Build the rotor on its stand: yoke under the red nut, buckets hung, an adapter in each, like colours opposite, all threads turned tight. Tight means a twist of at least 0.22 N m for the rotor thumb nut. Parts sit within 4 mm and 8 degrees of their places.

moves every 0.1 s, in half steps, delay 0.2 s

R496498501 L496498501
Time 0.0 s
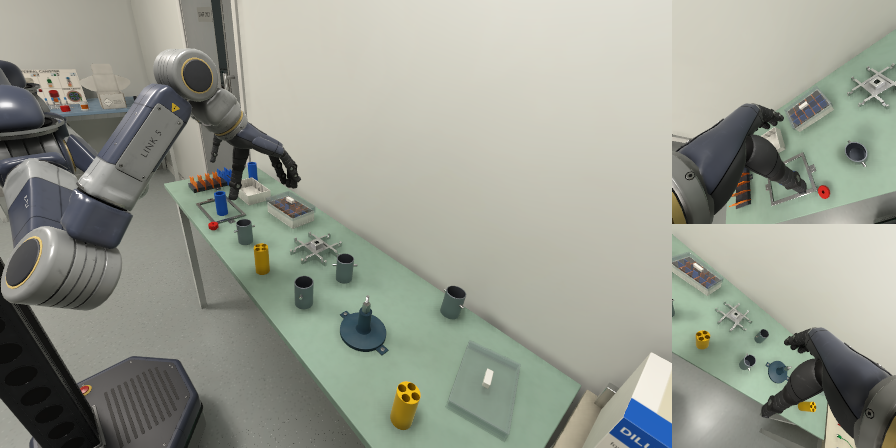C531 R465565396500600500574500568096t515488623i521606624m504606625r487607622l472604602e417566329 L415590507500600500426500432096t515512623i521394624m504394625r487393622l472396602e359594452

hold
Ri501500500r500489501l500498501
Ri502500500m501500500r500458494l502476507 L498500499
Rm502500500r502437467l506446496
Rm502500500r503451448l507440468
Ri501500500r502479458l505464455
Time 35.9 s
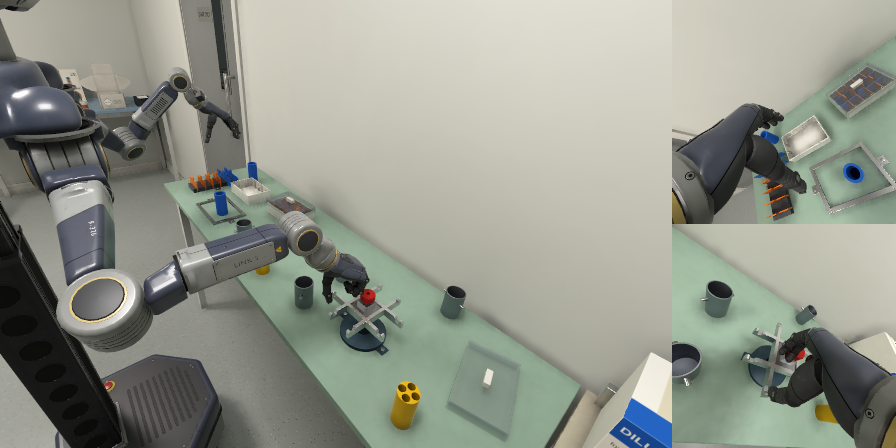C531 R510629392501600500588499548051t515512624i524581625m506575624r490540566l479539560e426584329 L393590557500600500422500437096t515512623i521394624m504394625r487393622l472396602e318592529

R542500481500494500500m499506501e521486511
R539498460501494498500m499505501e515486505
R528498448501494498500m498501500
R518498447500494500500m498496500
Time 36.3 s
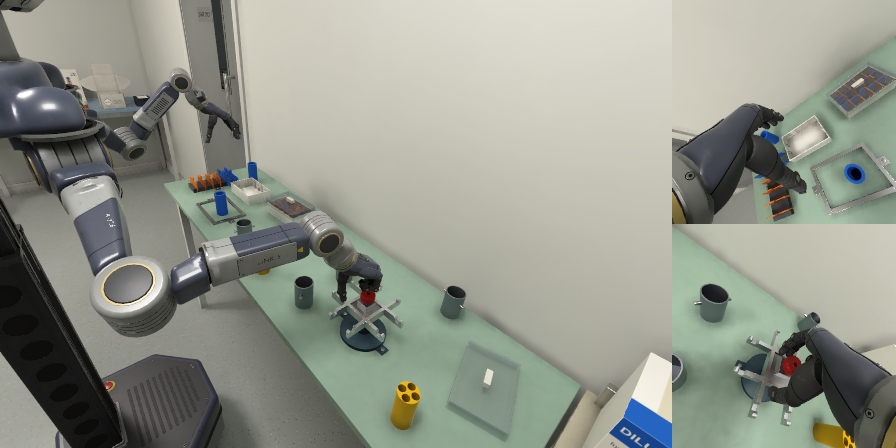C531 R519630393500600500584500554057t515512624i524581625m508587626r490540566l479539560e432582334 L394590557500600500423500437096t515512623i521394624m504394625r487393622l472396602e318592529

R503498446498494499500m498495500
R487498451498494499500i497489500m500495500
R471500461500494500500i497484500
R457498477500492500500i499482500
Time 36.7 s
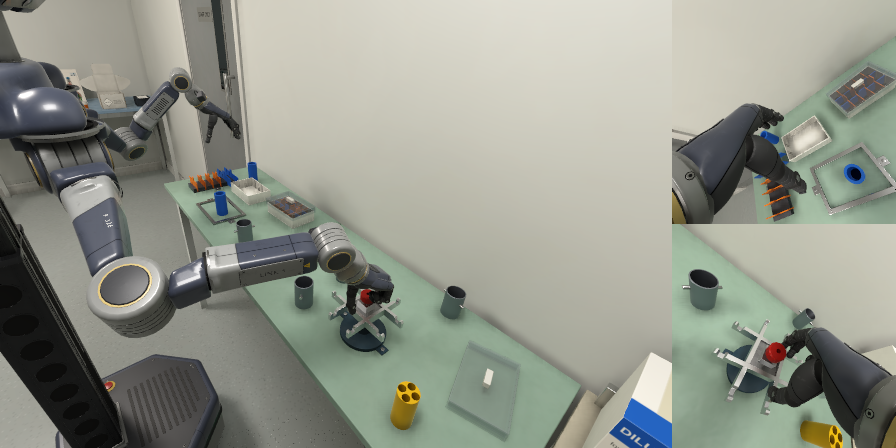C531 R522630383500600500581500558062t515512624i524594625m506584626r490540566l479539560e432581333 L394590557500600500423500437096t515512623i521394624m504394625r487393622l472396602e318592529

R453498503500492500500i501487499e478504484
R458498524500492500500i501498500
R468498538500492500500i501505501
R477500543499492502500
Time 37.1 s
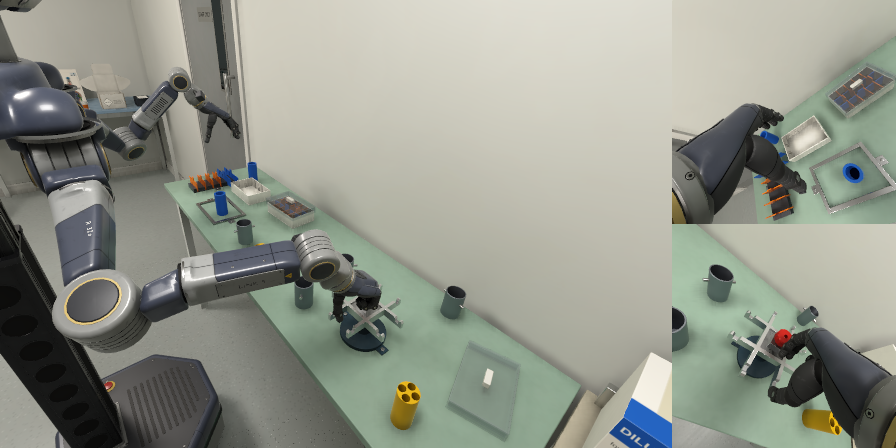C531 R514630380500600500578500562052t515512624i523575625m506582626r490540566l479539560e426583329 L393589556500600500422500437096t515512623i521394624m504394625r487393622l472396602e318592529

R495504545499490502500m501504500
R514504539499490502500m501506500
R529506527499492502500i500501500m501507501
R541504510500494500500m500509501
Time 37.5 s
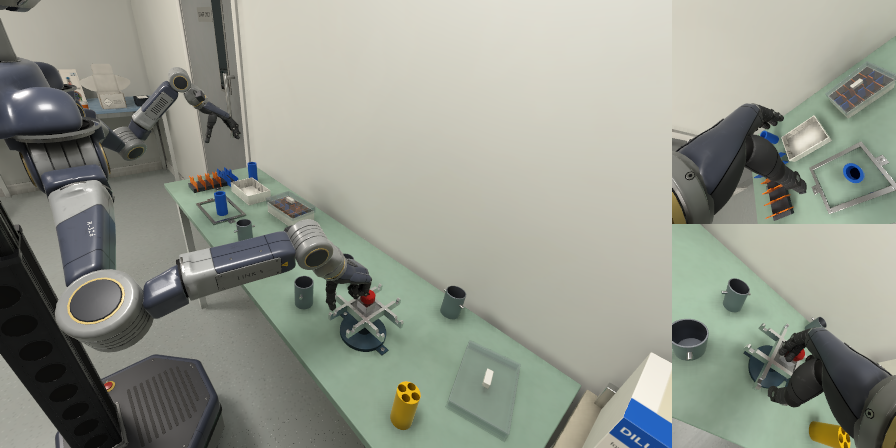C531 R511629389501600500574499567051t515512624i523580626m506576624r490540566l479539560e426584329 L393590556500600500422500437096t515512623i521394624m504394625r487393622l472396602e318592529

R546502490500494500500e533484522
R546498471500494500500m499506501
R540498457500494500500m498501500
R529498453501494498500m498497500
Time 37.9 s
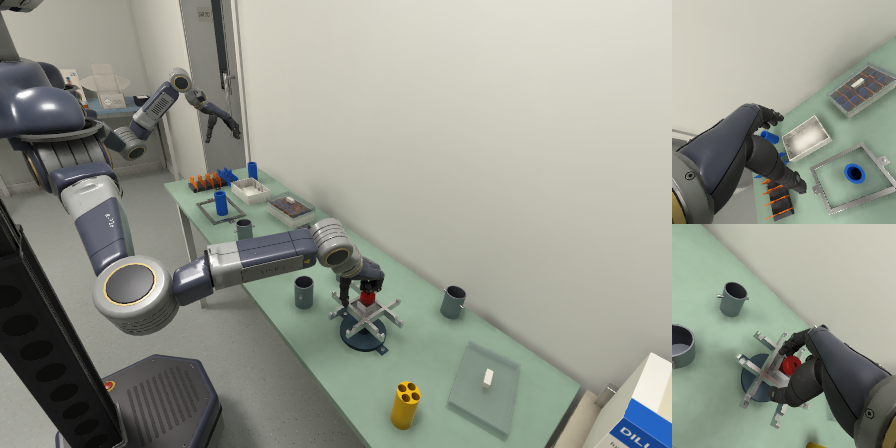C531 R519630391500600500570500572057t515512624i523581626m508587625r490540566l479539560e433582335 L394590557500600500423500437096t515512623i521394624m504394625r487393622l472396602e318592529

R513498449499494497500m498495500
R498498451498494499500i498490500m500496500
R479498455499494502500i499485500m500497500
R463498466500494500500i500482500
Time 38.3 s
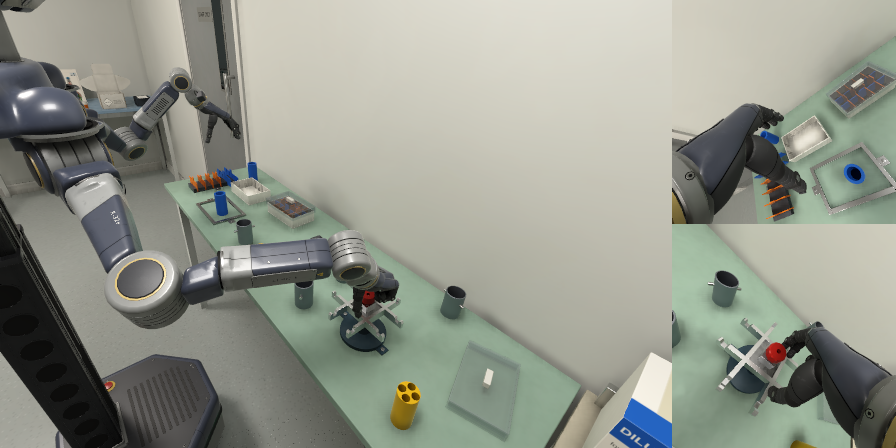C531 R524630383500600501566499575062t515512624i524593625m506584626r490540566l479539560e436581337 L394590557500600500423500437096t515512623i521394624m504394625r487393622l472396602e318592529

R454498493500492500500i501487499m500499500e474506478
R454498512500492500500i501498500
R461498529500492500500i501504501
R468500538499492502500i501505501
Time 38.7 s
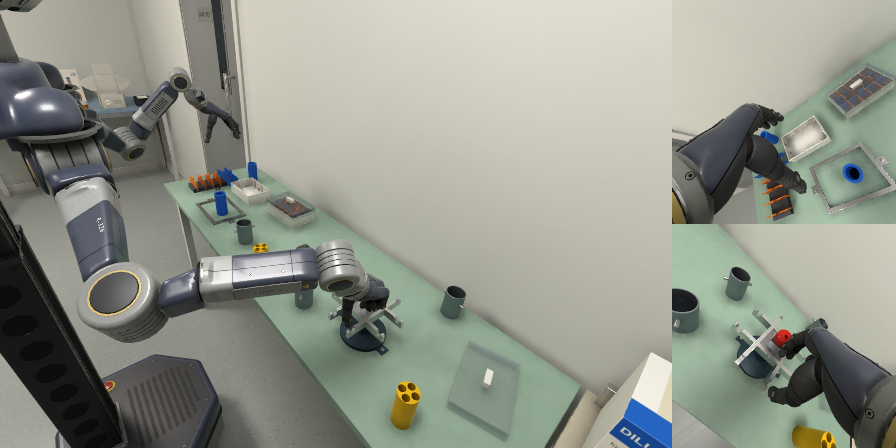C531 R517630378500600500562500579052t515512624i523575625m506582626r490540566l479539560e430582332 L394589556500600500422500437096t515512623i521394624m504394625r487393622l472396602e318592529

R486504542499490502500
R505506542499490502500i500502500
R523506533499492502500m501507501
R537506521499492502500m501510501
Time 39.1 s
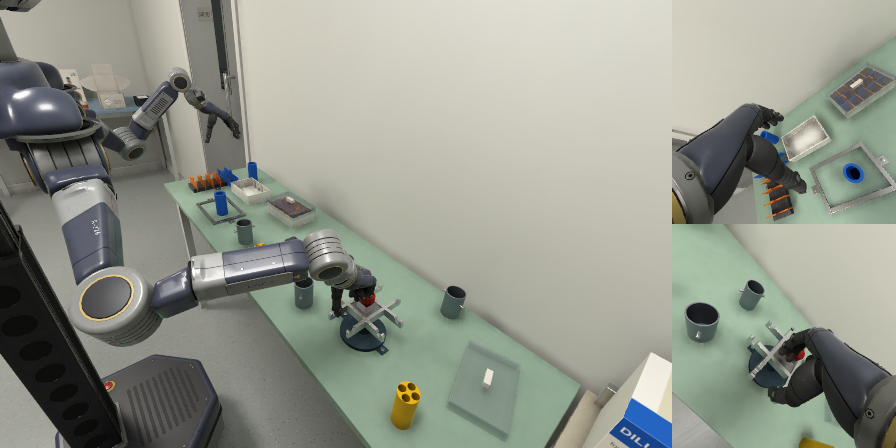C531 R512629385500600501557499582051t515512624i524580626m506575624r490540566l479539560e428584331 L394590556500600500422500437096t515512623i521394624m504394625r487393622l472396602e318592529

R546504501500492500500m500509501
R549500487498496499500m499507501e537478529
R540500499498498499500e533478528
R526498517m498497500
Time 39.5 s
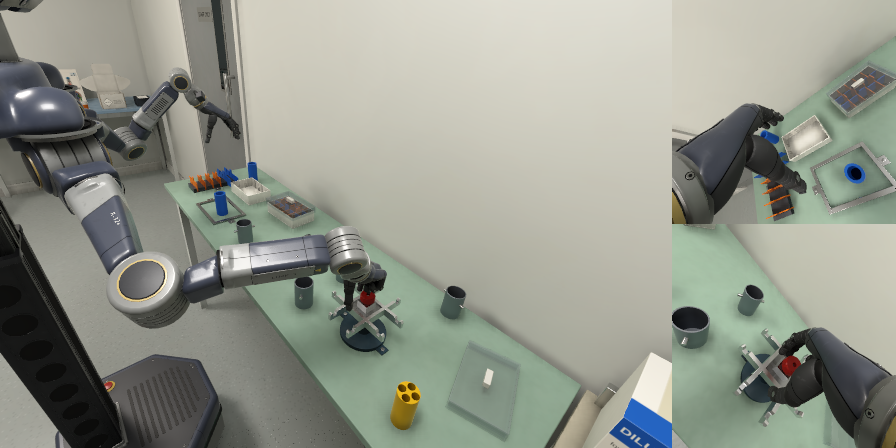C531 R519630390499600501551500586057t515512624i524581626m509587626r490540566l479539560e436583338 L394590557500600500423500437096t515512623i521394624m504394625r487393622l472396602e318592529

R511496516m499496500
Rm499496500
Rm500497500
hold
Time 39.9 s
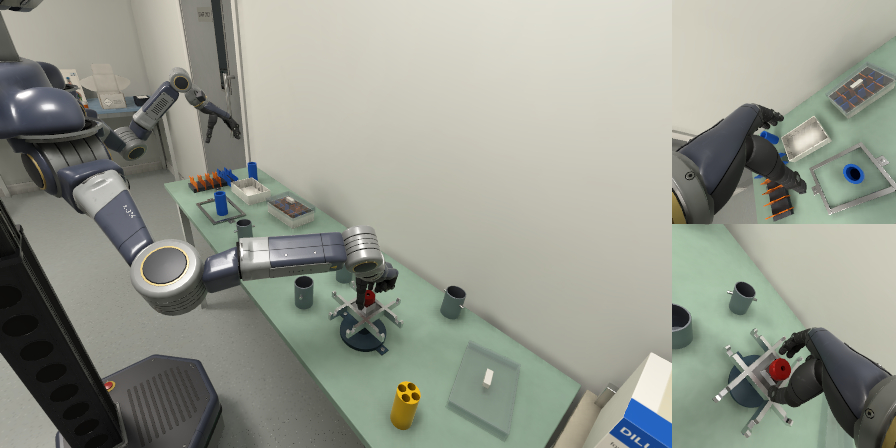C531 R525630392499600500551500586056t515512624i524582626m506584626r490540566l479539560e441579343 L394590557500600500422500437096t515512623i521394624m504394625r487393622l472396602e318592529

hold
R503498491
R508498482
R516496472
R521496463
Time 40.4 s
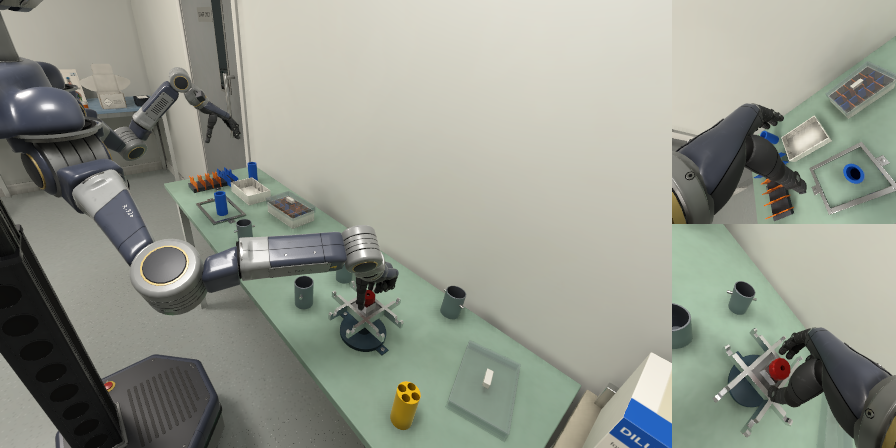C531 R525630391500600500551500586055t515512624i524582626m506582626r490540566l479539560e441579343 L394590557500600500422500437096t515512623i521394624m504394625r487393622l472396602e318592529

R512498453
R493498445
R471498448
R453498463e460510457
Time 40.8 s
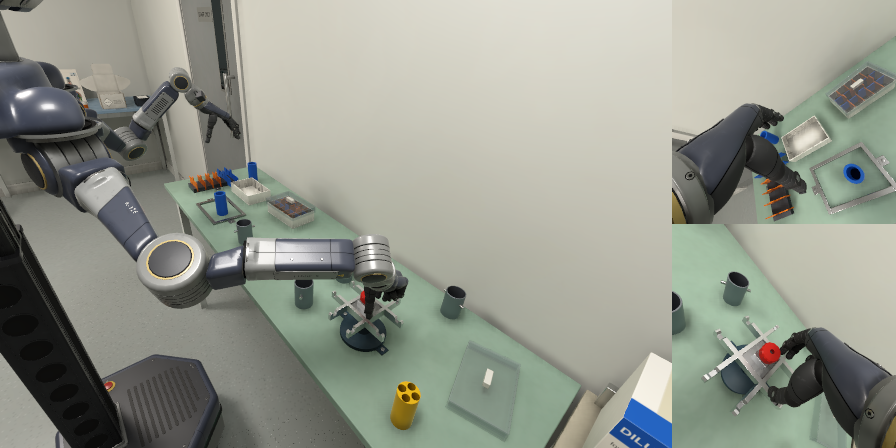C531 R529630383500600500551500586055t515512624i524582626m506582626r490540566l479539560e443578344 L394590557500600500422500437096t515512623i521394624m504394625r487393622l472396602e318592529

R445498494e457512458
R444498523
R449500538
R459500539
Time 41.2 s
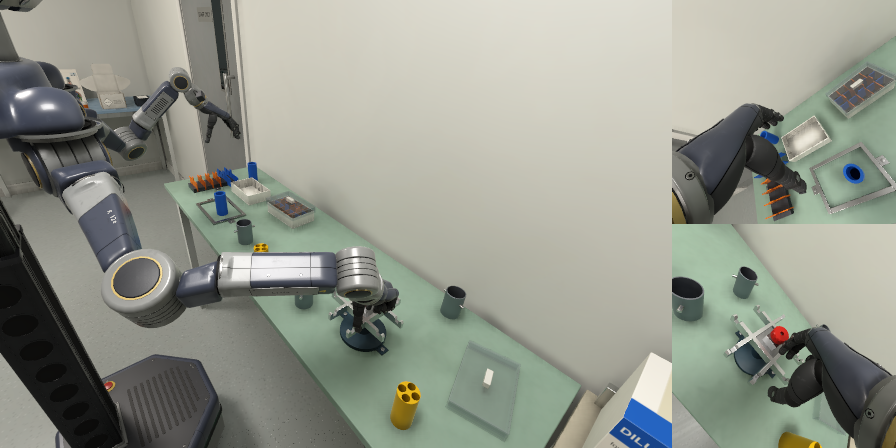C531 R521630376500600500551500586055t515512624i524582626m506582626r490540566l479539560e435580335 L394590556500600500422500437096t515512623i521394624m504394625r487393622l472396602e318592529

R478504545
R499504546m501505500
R518504540m501507501
R535506529m500511502e535484527
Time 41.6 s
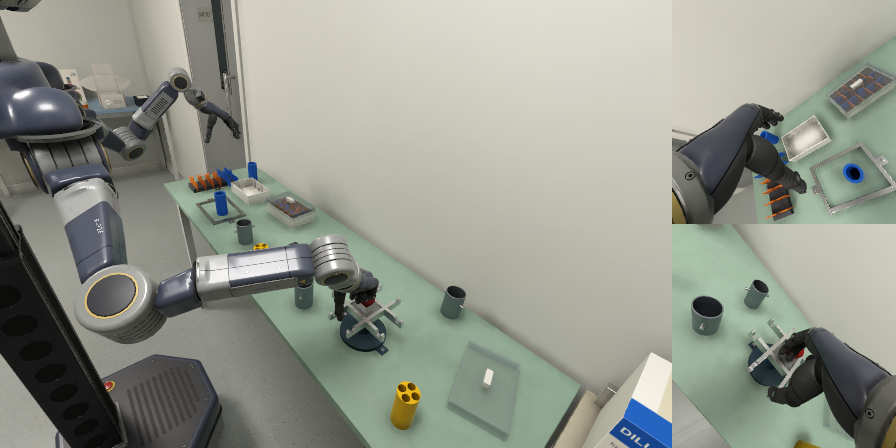C531 R513629383501600500551499586052t515512624i524582626m506576625r490540566l479539560e430584332 L394589556500600500422500437096t515512623i521394624m504394625r487393622l472396602e318592529

R546504507m499513502
R554504495m500518503
R558504503m498522503
R561504514m496525503
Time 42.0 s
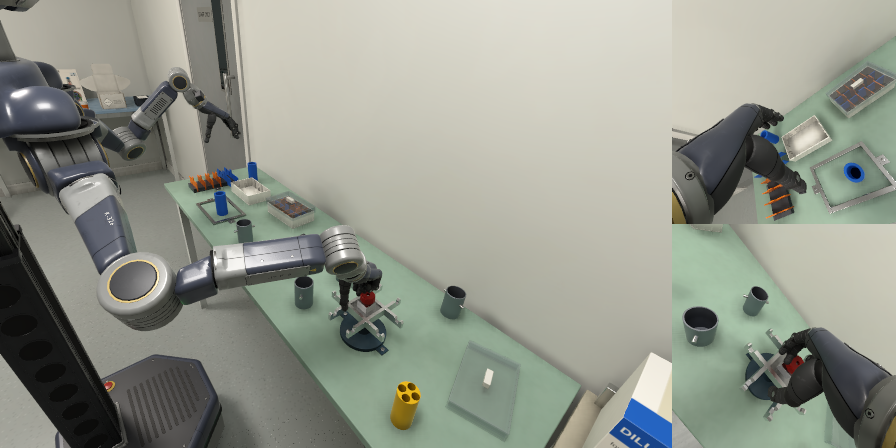C531 R516629390499600500549500587048t515512624i524582626m509568623r490540566l479539560e436581337 L393590557501600500422500437096t515512623i521394624m504394625r487393622l472396602e318592529

R541508510m494514500
R511502506m498496500
R492492497501502498500m500490500
Rm501490500
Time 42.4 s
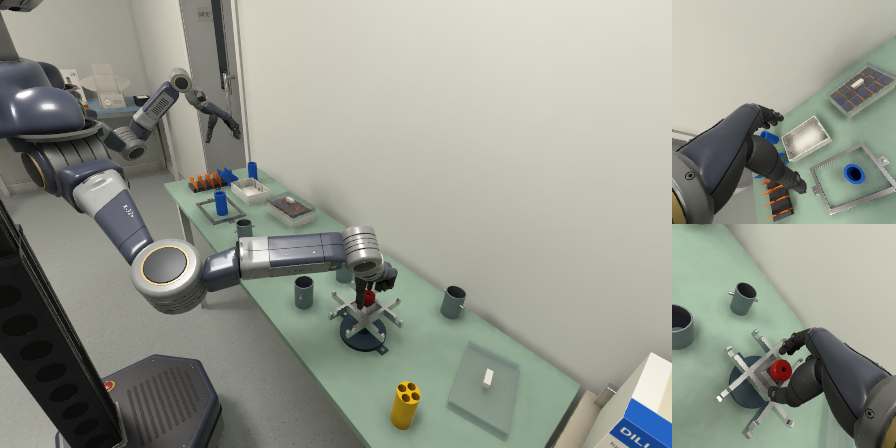C531 R525631392499600500550500586060t515512624i524582626m506593626r490540566l479539560e442580343 L395590557500600500422500437096t515512623i521394624m504394625r487393622l472396602e318592529

Rt500504500i500496500m500498500
Rt500511500i500488500m500492500
R502504501t500511500i500488500m500488500
Rt500510500i500487500m500487500
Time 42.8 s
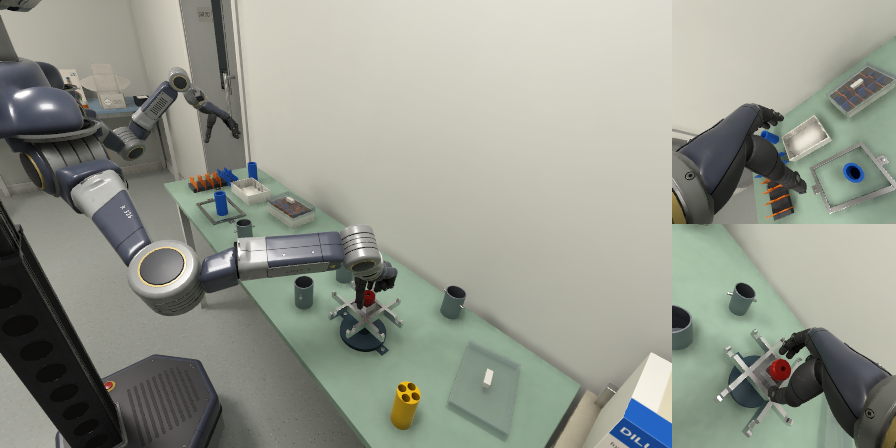C531 R524630392500600500551500586054t515513624i524581626m506583626r490540566l479539560e441580343 L393589557500600500423500437096t515512623i521394624m504394625r487393622l472396602e318592529

Rt500510500i500493500m500487500
Rt500498500i500498499m500494499
Rt500504498i499493498
Rt501516496i498487497m500492496r500501498l500501498
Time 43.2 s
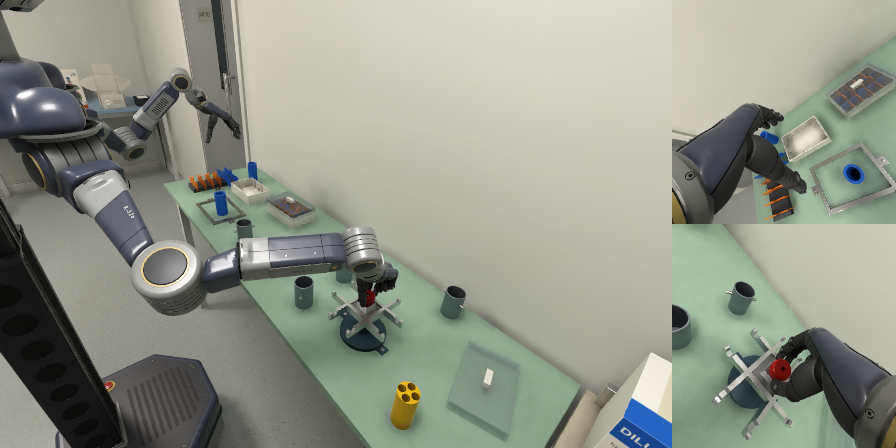C531 R525631392500600500551500586030t515524625i524568626m506569626r490540566l479539560e441580343 L394590557500600500422500437096t515512623i521394624m504394625r487393622l472396602e318592529

Rt503528491i497483495m500487494r500500497l501500497
R496496499500504500500t503531489i497482494m499485494r500500497l501501497
R496496499500522500500i497482494r500500497l501501497
R496496499500542500500t503526491i498483495m500487495r500500497
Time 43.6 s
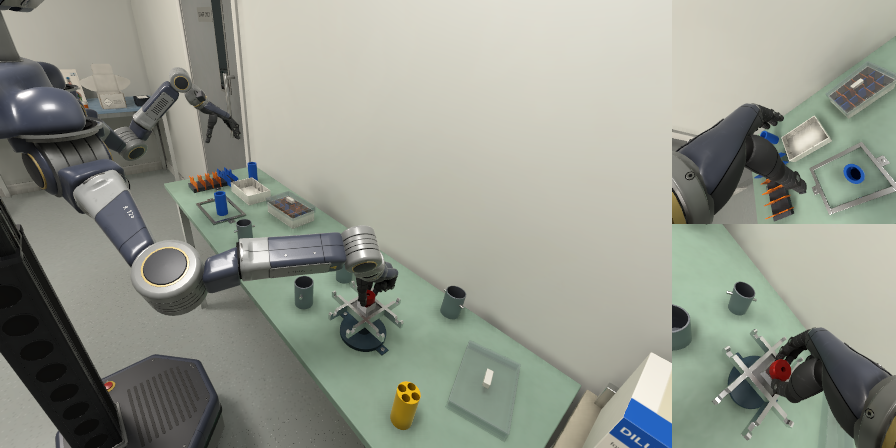C531 R525631392500600500551500586028t515525624i524567626m506568625r490540564l479539558e441580343 L394590557500600500423500437096t515512623i521394624m504394625r487393622l472396602e318592529

R499496497500556500500t504522494i498485496m500489496r500500497l500500498e481496475
R499498497500564500500t505524492i497484495m500487495r500500497l500500498
R496498499498572499500t505526492i497484495l500500498e487512494
R497498497498578499500t507526492r500501497l500501498
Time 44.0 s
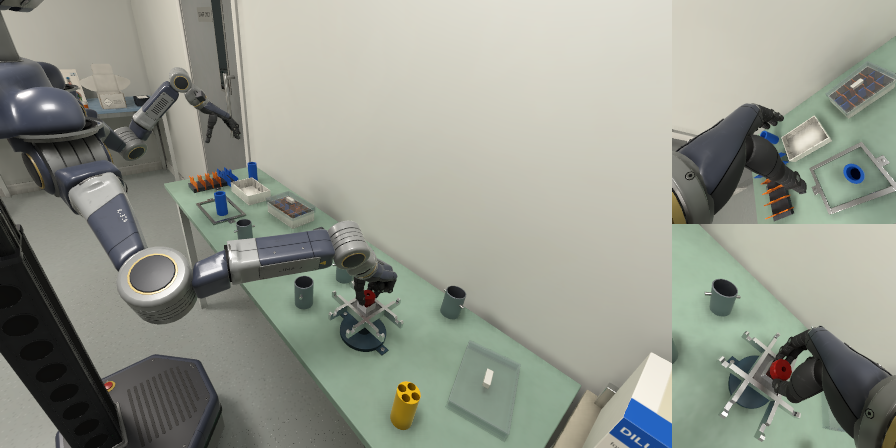C531 R525631392499600501573500568027t513525624i525566626m506568625r490540560l479540555e438581339 L394590557500600500422500437096t515512623i521394624m504394625r487393622l472396602e318592529

R499498497500584500500t509524492l500501498
R499496496500582500500t511523493i496486495
R497496495498562499500t513522494i496487496m499487495r499501499l500501499
R497496495498542499500
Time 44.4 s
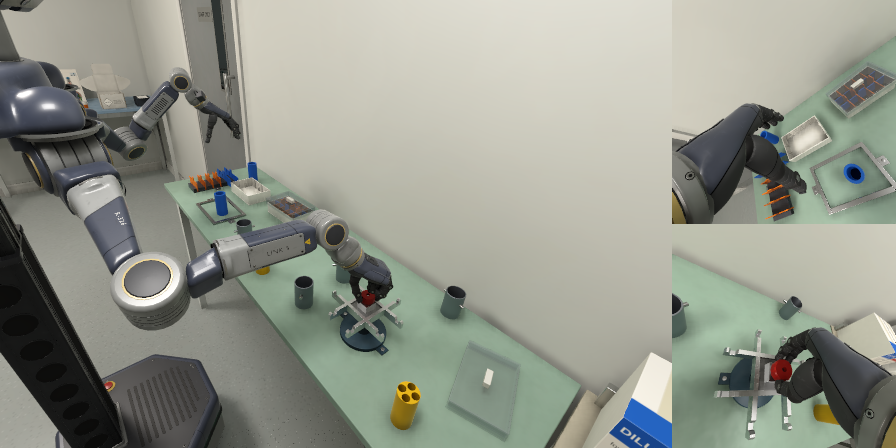C531 R525631393500600501598500518026t509526623i526565626m507569625r490541557l478541552e436583339 L394590557500600500423500437096t515512623i521394624m504394625r487393622l472396602e318592529

R497498497502482501500t516521494r500502499
Rt518522494
hold
hold
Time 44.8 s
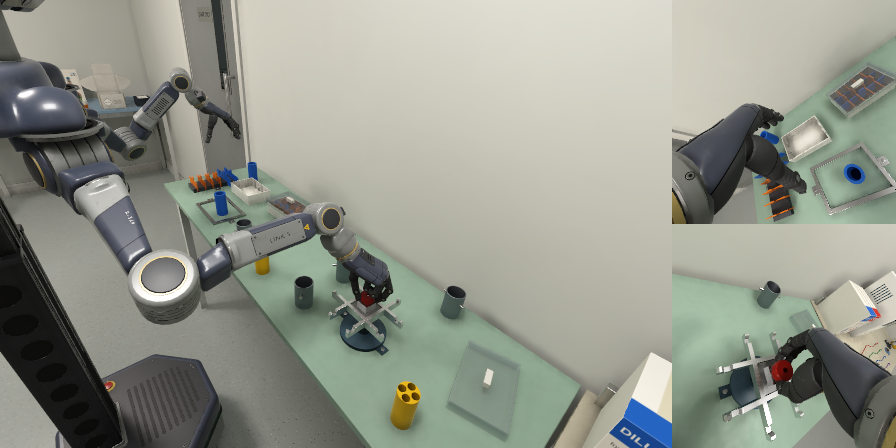C531 R525631393500600501600500499026t508526624i525564626m506569625r490542556l478542551e437584341 L394590557500600500422500437096t515512623i521394624m504394625r487393622l472396602e318592529

hold
R496498499498530499500t515523492i496486495e514496515
R496498499500558500500
R497498497500568500500
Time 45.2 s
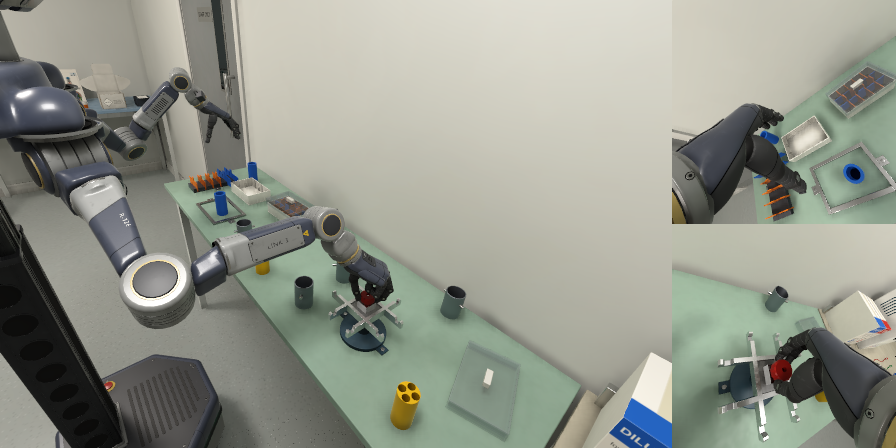C531 R525631393500600501600500504027t511525624i526565626m506569625r490543556l478542551e437584340 L394590557500600500422500437096t515512623i521394624m504394625r487393622l472396602e318592529

R496498494499566502500t507524492i496485495m499483494e533496545
R493498489497542501500t498519494i497486495m499481492
R490496486497516501500t494512496i498486495m499478491
R486496487499506502500t491509498i499490497m500484495
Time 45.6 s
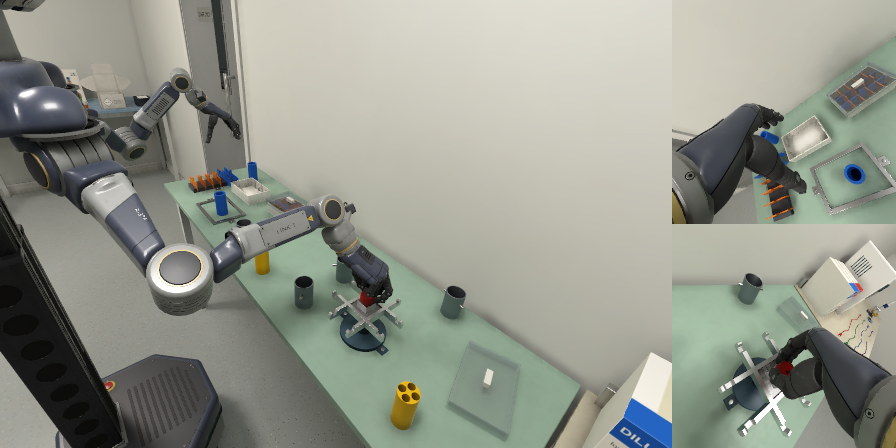C531 R526631394501600502592500461012t526538620i523560624m506570625r490543556l478542551e442584348 L394590557500600500423500437096t515512623i521394624m504394625r487393622l472396602e317592529

Rt491503500i499492498m500486496
Rt491498502i499495499m500489497
Rt493494503i498496499m499490497
R486498487t492487504i499503500m499496498r500499502l500499501
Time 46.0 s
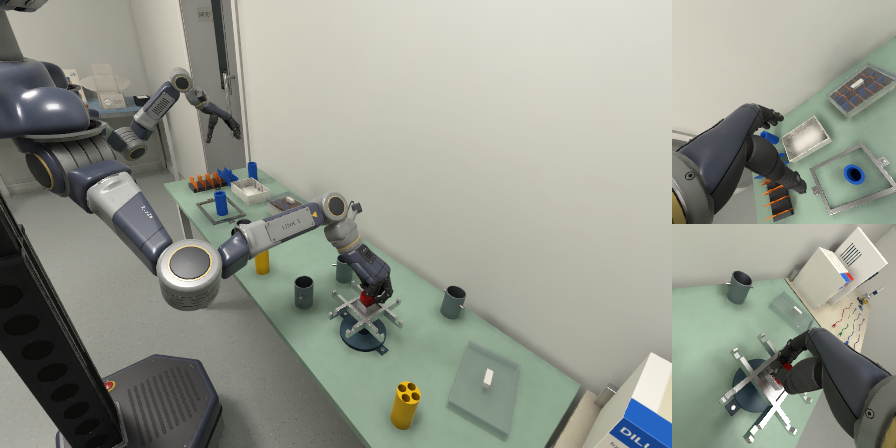C531 R526631394502600502589499455000t527547618i524557624m507567626r490543556l478542551e443584349 L394590557500600500423500437096t515512623i521394624m504394625r487393622l472396602e317592529

R486498487t490474506i500513501m500507499r500499504l500499502
Rt490470505i501518500m500513499r500497507l501498507
R485498489t489466505i500521500m500515500r500498508l501499504
R484492492t482463503m500509500
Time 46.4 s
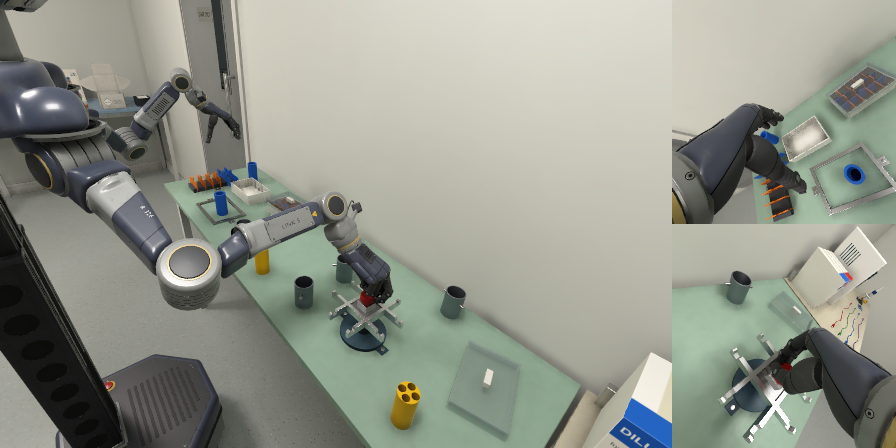C531 R526630394502600501589499455007t529544619i524562625m506569625r490542558l478541552e443584349 L394590557500600500422500437096t515512623i521394624m504394625r487393622l472396602e317592529

R494480498t488480499r500500502l500500502
R501476504t496496500r500500501
R501476504t501504501
R499484502l500500501
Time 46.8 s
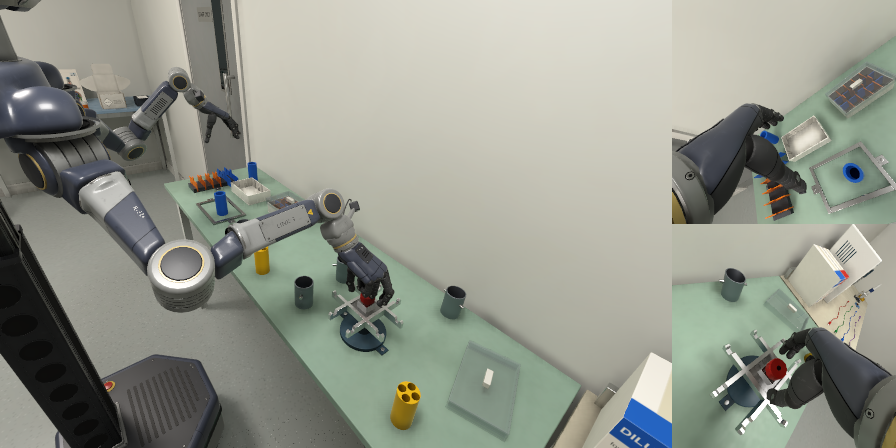C531 R524628391501600501589499454063t514506624i524583625m506583625r490540565l479540557e443583348 L393589556500600500422500437096t515512623i521394624m504394625r487393622l472396602e318592529

hold
Rt501502500
Rl500499501
R498496499500498500500t500496500i500505500m500505500
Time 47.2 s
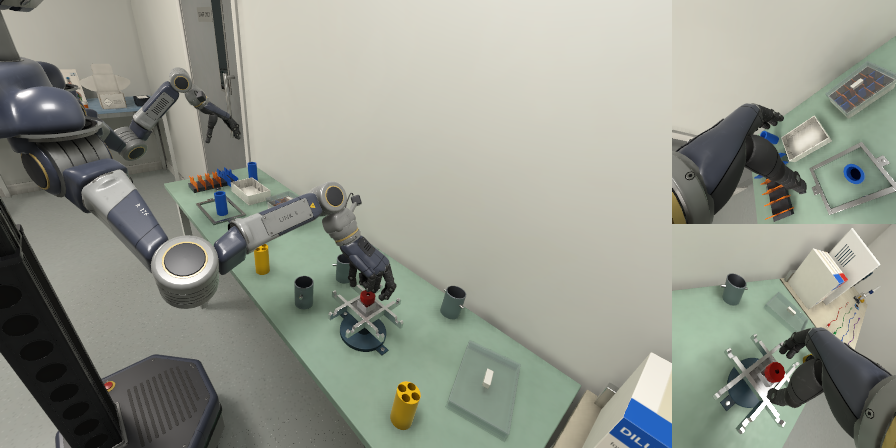C531 R525625393501600501589500454059t515509625i524583625m506583625r490540566l478540559e444582348 L394590557500600500422500437096t515512623i521394624m504394625r487393622l472396602e318592529

R498482499500494500500t500494500i500506500m500506500
R497466503500488500500
R494464519500480500500
R489468539500472500500e508482501
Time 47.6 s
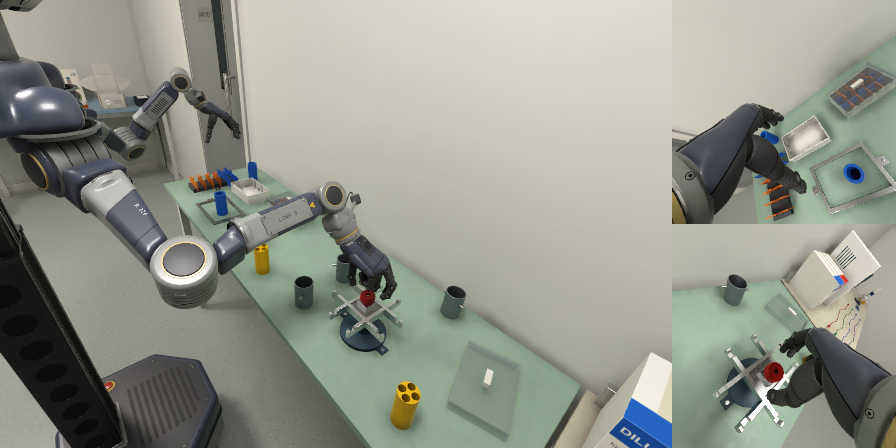C531 R525623393501600501590500456066t515507625i524587625m506587625r490540566l478539560e444581348 L394590557500600500422500437096t515512623i521394624m504394625r487393622l472396602e318592529

R485482564500468500500e511488510
R479500581500466500500e515498524
R478508590500466500500e517502531
R478506590500466500500e516502533
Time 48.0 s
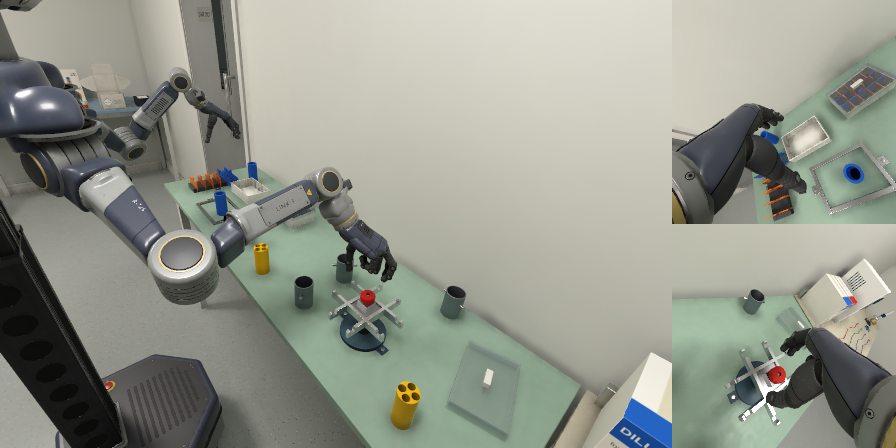C531 R523617401500600501597500474070t515505625i524589625m506589625r490540566l478539560e445578348 L394590557500600500422500437096t515512623i521394624m504394625r487393622l472396602e318592529

R478504590500466500500e519500538
R477506587500466500500e517500537
R478508583500466500500e514502539
R479514580500466500500e512504538
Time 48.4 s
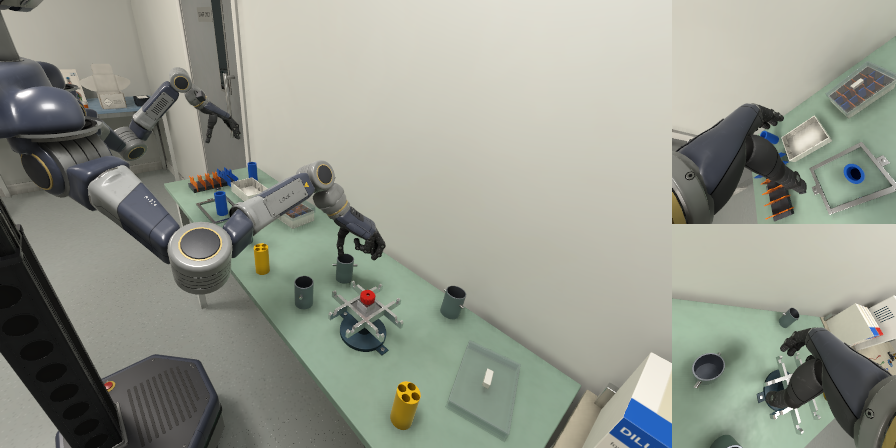C531 R518619421500600500600500501070t515504625i524589625m506589625r490540566l478539560e449579355 L394590557500600500422500437096t515512623i521394624m504394625r487393622l472396602e318592529

R481528568500466500500e509506530
R487540551500466500500
R492550531500470500500
R495554515501474498500
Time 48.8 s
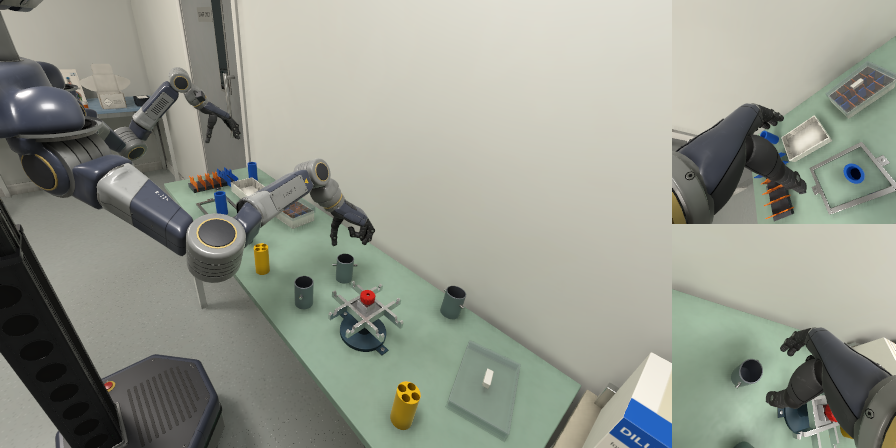C531 R514623439500600499596501527070t515504625i524589625m506589625r490540566l478539560e451579362 L394590557500600500422500437096t515512623i521394624m504394625r487393622l472396602e318592529

R496546505503480499500
R499534497502486501500
R499516497
hold
